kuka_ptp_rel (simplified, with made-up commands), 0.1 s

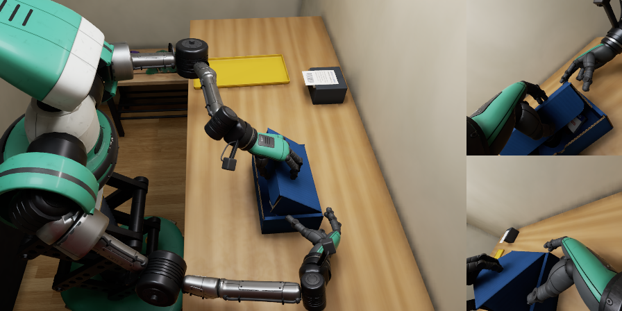R joints 51 18 1 59 80 -86 20, 622 -171 949, -29 92 -25, 94 23 -26, 96, tips 15 -12 123, 24 106 124, 6 106 126, -10 40 66, -21 39 59. L joints 91 16 -79 100 35 -85 73, 554 -75 1004, 24 -3 -97, -96 12 -24, 50, tips 15 -15 124, 24 -79 125, 6 -80 125, -10 -40 63, -21 -39 57. Torso joints 230. Base. Camera 398 -630 1775, 4 63 -78, 100 -6 0

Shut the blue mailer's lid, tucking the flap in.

R: PTP_REL {A1 -0.13, A2 0.00, A3 0.02, A4 0.08, A5 0.01, A6 0.02, A7 -0.03}
R: GRIP(95.7)
L: PTP_REL {A1 -0.30, A2 0.80, A3 -1.60, A4 1.57, A5 -2.42, A6 0.87, A7 1.83}
L: GRIP(53.4)
